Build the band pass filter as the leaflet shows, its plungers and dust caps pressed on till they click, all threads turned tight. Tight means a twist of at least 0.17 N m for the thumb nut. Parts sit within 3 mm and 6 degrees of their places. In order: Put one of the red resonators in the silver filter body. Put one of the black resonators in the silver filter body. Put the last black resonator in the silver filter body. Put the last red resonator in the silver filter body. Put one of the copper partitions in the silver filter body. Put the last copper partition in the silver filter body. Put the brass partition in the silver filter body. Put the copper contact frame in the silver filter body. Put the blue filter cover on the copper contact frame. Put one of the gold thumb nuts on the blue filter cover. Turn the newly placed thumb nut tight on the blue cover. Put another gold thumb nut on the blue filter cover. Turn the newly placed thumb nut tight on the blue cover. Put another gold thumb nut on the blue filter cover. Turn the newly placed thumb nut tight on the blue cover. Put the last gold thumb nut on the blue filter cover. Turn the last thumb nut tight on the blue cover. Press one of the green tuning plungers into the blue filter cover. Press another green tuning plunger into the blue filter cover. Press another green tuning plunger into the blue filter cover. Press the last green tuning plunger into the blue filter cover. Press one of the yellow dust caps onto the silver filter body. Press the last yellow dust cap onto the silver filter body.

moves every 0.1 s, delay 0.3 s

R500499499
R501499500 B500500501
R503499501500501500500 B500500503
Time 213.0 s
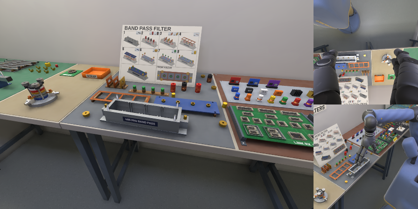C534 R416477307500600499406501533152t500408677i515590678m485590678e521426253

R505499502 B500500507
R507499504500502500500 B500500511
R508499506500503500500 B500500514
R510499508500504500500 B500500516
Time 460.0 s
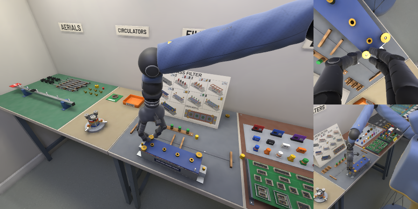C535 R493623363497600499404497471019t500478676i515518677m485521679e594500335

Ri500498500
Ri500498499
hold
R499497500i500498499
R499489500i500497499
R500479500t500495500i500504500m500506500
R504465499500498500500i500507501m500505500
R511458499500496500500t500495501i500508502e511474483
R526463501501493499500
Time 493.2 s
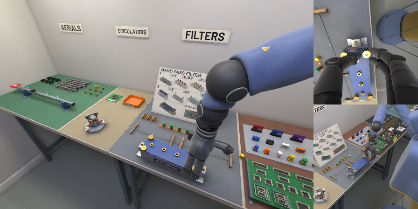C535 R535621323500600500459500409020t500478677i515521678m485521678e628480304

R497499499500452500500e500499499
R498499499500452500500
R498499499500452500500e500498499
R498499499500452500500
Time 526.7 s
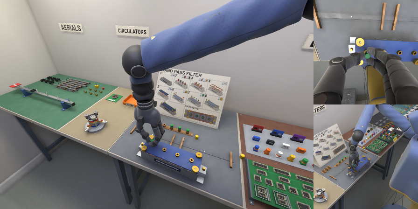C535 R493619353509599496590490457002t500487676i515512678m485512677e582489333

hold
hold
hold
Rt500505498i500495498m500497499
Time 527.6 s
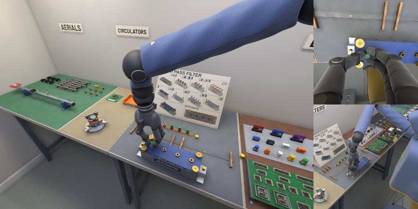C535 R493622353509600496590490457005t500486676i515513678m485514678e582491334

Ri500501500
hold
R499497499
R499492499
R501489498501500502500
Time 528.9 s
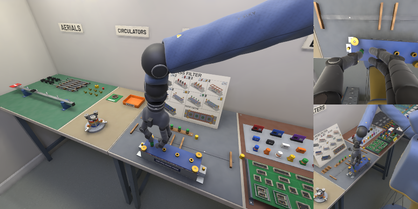C535 R498617350497600502590504456015t500480676i515518678m485518678e599492329

R499516499t500498502
R500517499t500496504
Rt500494505
Rt500492506
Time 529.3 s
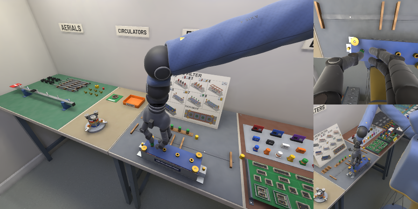C534 R497619351496600503590505456011t500484673i515518678m485518678e601494330

Rt500491506
Rt500489507
R502512498t500488507
R502505498t500487507e493498501
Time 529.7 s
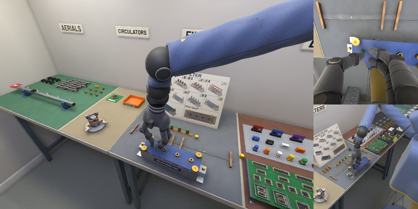C534 R497619352494600503590506457010t500486673i515518678m485518678e601494330

R501496499t500487507e494492498
R500486500t500488505e495487495
R502481508499505498500t500489503i500501500m500501500
R509484521499512497500t500502497
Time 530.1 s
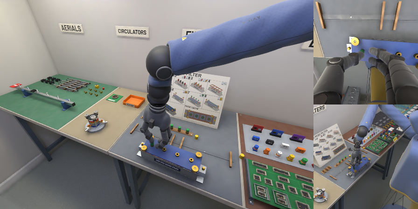C534 R497617351495600502590506457013t500482677i515518678m485518678e601492328

R516494533498518497500t500507496
R520503542498522497500i500501500
R522508547498524497500
R523510547498525497500e496514509
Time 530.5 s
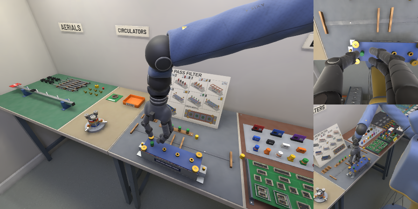C535 R502612359499600501582501443021t500475678i515519678m485519678e601489327

R522510547498525497500e493511509
R522511546497525497500e486502507
R520513542498522498500e485504508
R518517537499518498500e490514510
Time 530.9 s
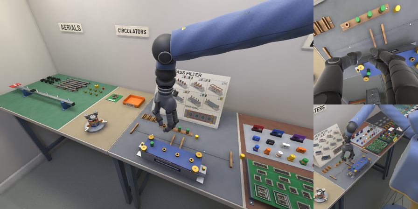C535 R511615377501600497560496420018t500478677i515519678m485519678e600495330

R512520525500512499500
R505520511500506499500
R500513502
R498505499
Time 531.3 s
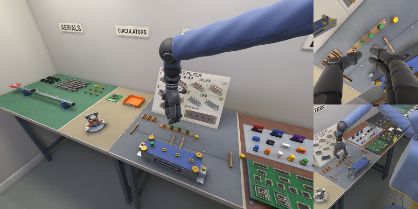C535 R519622394502600492533491406018t500478677i515519678m485519678e596499333

R498500499
hold
hold
R499508501
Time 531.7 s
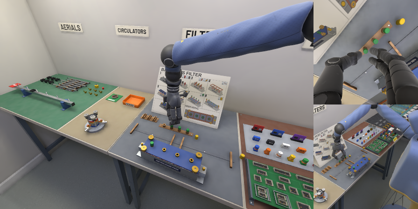C535 R520627395503600491530491405018t500478677i515519678m485519678e596501334

R499516502
R499517501
R499512500
R499508499
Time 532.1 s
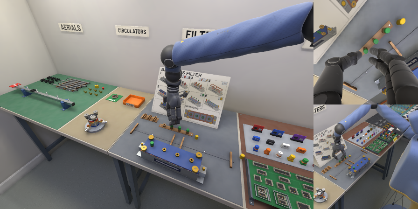C535 R520630396503600492531491405018t500478677i515520678m485519678e595504336

R499504499
R499501499
R499500499
Rt500506500i500495500m500496500
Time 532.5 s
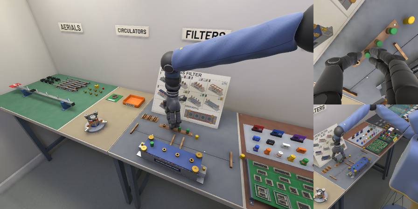C535 R520635396503600492531491405018t500478677i515520678m485519678e595507337

hold
Rt500506500i500495500m500496500
Rt500506500i500495500m500496500
Rt500506500i500495500m500496500
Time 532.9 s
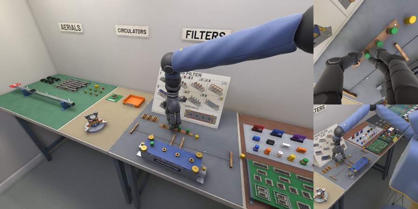C535 R520635396503600492531491405011t500483677i515516678m485517678e595507337

Rt500501500i500495500m500495500
Rt500502499i500498499m500499500
Rt500506497i500497498m500497498
Rt500508497i500496498m500497498
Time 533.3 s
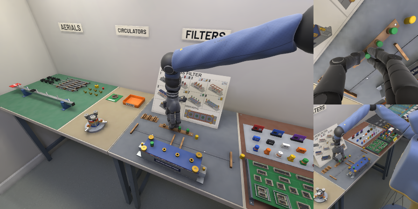C535 R520635396503600492531491405004t500487678i515513679m485514678e595507337

hold
Ri500495498m500496498
hold
Rm500496499
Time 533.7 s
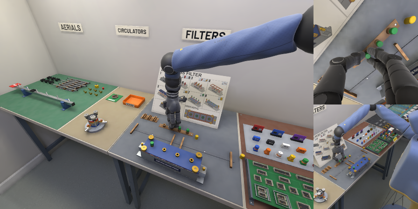C535 R520635396503600492531491405002t500488677i515513678m485513678e595507337

hold
hold
R499491499
R499483499
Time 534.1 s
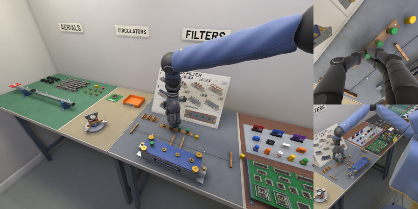C535 R520635396503600492531491405002t500488677i515512678m485513678e595507337

R498472498
R498465496e499479491
R495461489
R492462479
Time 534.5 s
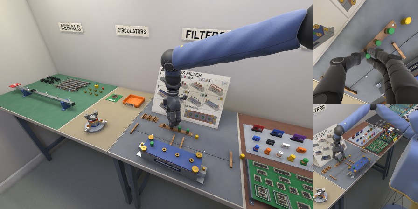C535 R520629395503600492531491405002t500488677i515512678m485513678e596503335

R489473466
R487485456
R486494451e510494493
R485498449
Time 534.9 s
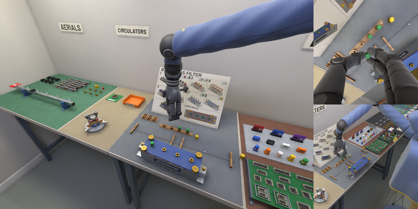C535 R517614387503600492530492405002t500488677i515512678m485513678e598493330

R484500449
R484501449498500500500
R485502451e502501500
R487505456
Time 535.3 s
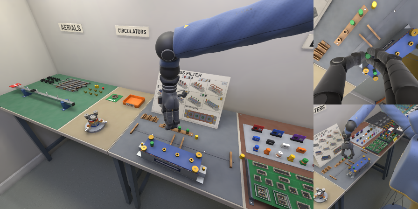C535 R512613366503600493530492405002t500488677i515512678m485513678e602491327

R490507468
R493509482
R496506493
R498502497
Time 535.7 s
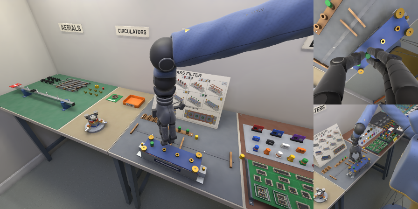C535 R507615348503600492531491405002t500488677i515512678m485513678e603491327

hold
hold
R500502501499500500500
R501505503
R500506502
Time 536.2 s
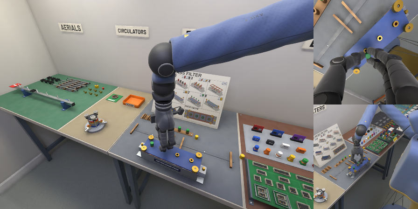C535 R506617346503600491531491405002t500488677i515512678m485513678e603493328

R499506500
R499507499
R499507499
hold
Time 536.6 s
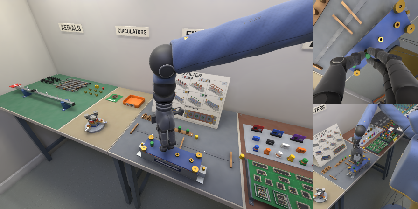C535 R507619347503599490531490405002t500488677i515512678m485513678e603495329

hold
hold
hold
R499499500t500504498i500497499m500498499
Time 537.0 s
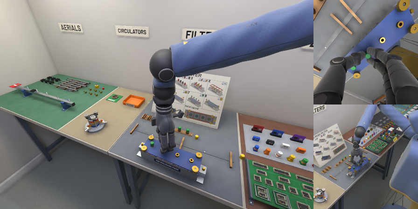C535 R507621347503599490531490405002t500488677i515512678m485513678e603496329

Rt500498499i500501499m500502499
Rt500493500i500505500m500504500
Rt500493500i500505500m500505500
Ri500505500m500505501
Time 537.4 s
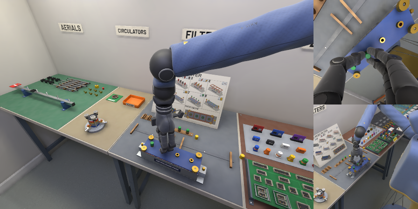C535 R507621347503599490531490405002t500488677i515513678m485513678e603496330

Ri500503500m500503501
R499496499i500501500m500501500
R499491499m500499500
R500489494503500501500m500499500
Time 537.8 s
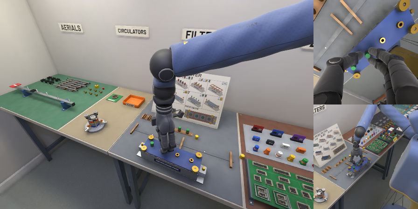C535 R507621347503599490531490405015t500481676i515518678m485518678e603496330

R502489489507500502500
R503492485509500502500
R504495484508500503500e516494488
R502499489505500502500e512498493
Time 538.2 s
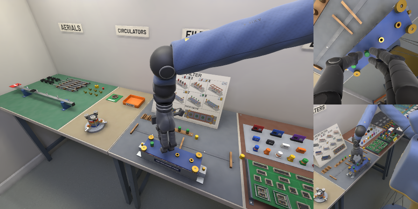C535 R507618346502600493531493405015t500481676i515518678m485518678e606494327

R501503495e506503499
R498508499
R498510501
R499514500
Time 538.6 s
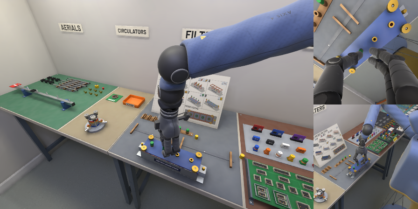C535 R509617342499600504531504405015t500481676i515518678m485518678e610492324

R499516499t500497502
R499516498
Rt500494505
Rt500493506
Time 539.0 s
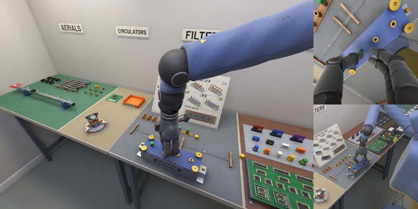C534 R509619343498600505530506405011t500484673i515518678m485518678e610493325

R500515497497500499500t500492506
R500515497t500491506
R500509497t500490507
R500501498t500489507
